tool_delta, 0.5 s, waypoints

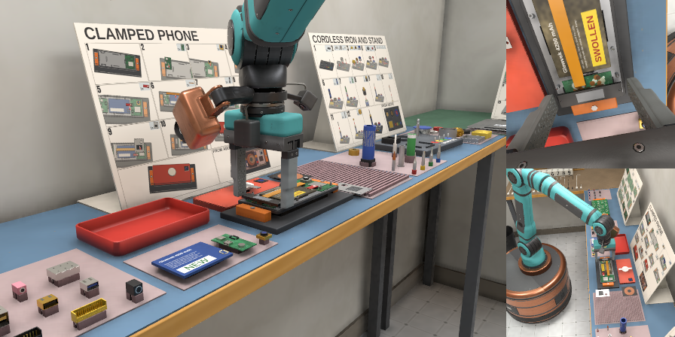R 13 206 679, 0 100 0, 76 0 -65, 80. Camera 248, 0 24 97, 100 1 0

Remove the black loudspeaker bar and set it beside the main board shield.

R500500499500500500482
